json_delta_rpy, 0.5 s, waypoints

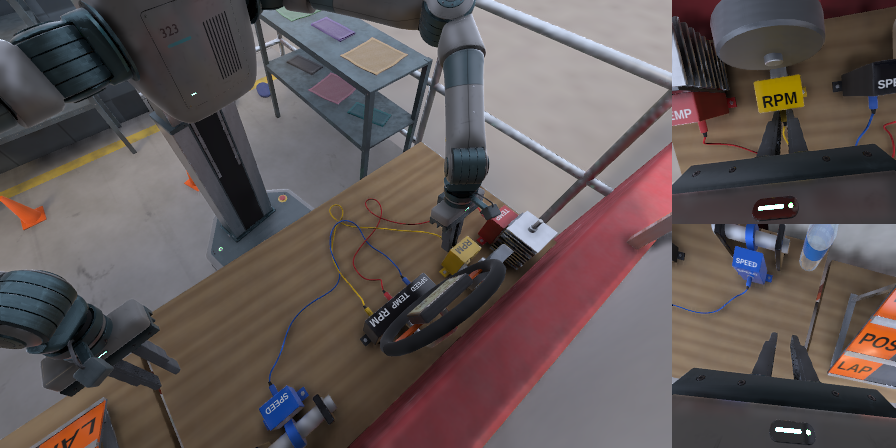R 518 -471 180, 23 -2 -97, -9 -100 0, 25. L 749 171 53, 21 -4 -98, -18 -98 0, 11. Base. Camera 792 -298 763, -37 38 -85, 74 67 -2

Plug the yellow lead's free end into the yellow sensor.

{"right": {"position": {"x": -0.1, "y": -0.1, "z": 0.1}}, "left": {"position": {"x": -0.4, "y": -0.3, "z": 2.3}, "rotation": {"roll": 0.0, "pitch": -0.5, "yaw": 0.0}, "grip": 0.20}}
